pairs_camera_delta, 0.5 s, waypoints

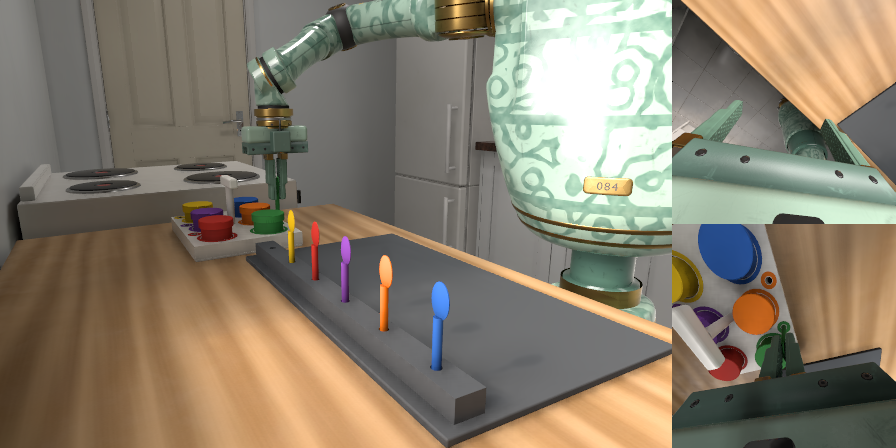R -109 -58 878, 1 97 23, 92 -10 39, 7. L 445 -19 239, 2 97 24, -85 -11 52, 110. Base. Camera 234, -2 -97 -24

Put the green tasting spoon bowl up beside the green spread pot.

R: position x=+0 y=+11 z=+3 grip=-2 | L: position x=+0 y=+0 z=+0 | base forward=+0 left=+0 turn_left=+0.0
